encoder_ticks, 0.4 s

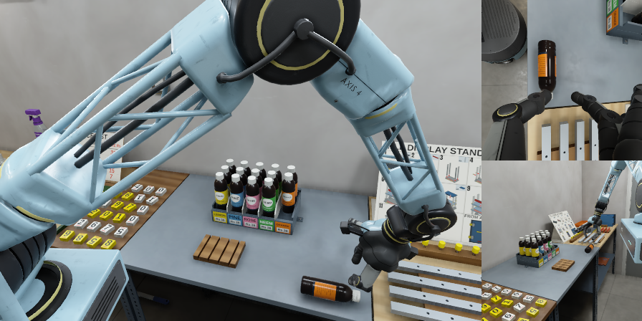R joints 84 52 15 95 14 45 -70, 349 -606 100, 31 26 -91, 93 -28 23, 36, tips 0 -31 176, 30 125 157, 0 28 178, -30 122 159. Torso joints 606. Base. Camera -229 -406 717, 88 11 -47, 9 -99 -6
3005,2637,2223,3129,2202,2562,1254,36,0,-31,176,30,125,157,0,28,178,-30,122,159,606,0,0,2048

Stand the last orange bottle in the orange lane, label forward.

3036,2678,2223,3098,2188,2574,1204,36,0,-31,176,30,125,157,0,27,178,-30,125,156,607,0,0,2048
